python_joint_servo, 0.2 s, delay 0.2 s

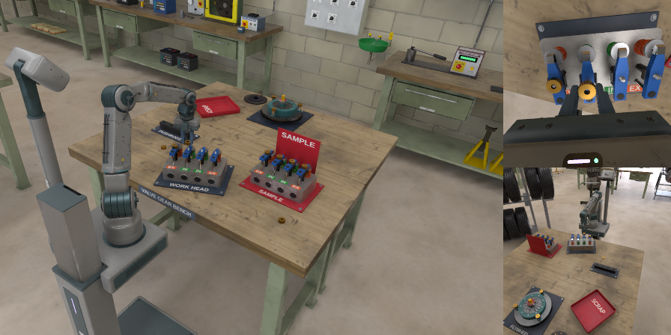R joints -44 24 -47 96 18 69 -30, 542 74 1159, -1 -1 -100, 39 -92 0, 28. Torso joints 590. Base. Camera -642 -957 2050, 73 41 -55, 53 -85 6
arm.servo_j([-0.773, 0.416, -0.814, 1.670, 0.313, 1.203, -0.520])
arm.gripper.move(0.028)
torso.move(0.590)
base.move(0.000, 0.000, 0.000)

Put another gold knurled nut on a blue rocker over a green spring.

arm.servo_j([-0.765, 0.425, -0.809, 1.683, 0.319, 1.183, -0.529])
arm.gripper.move(0.016)
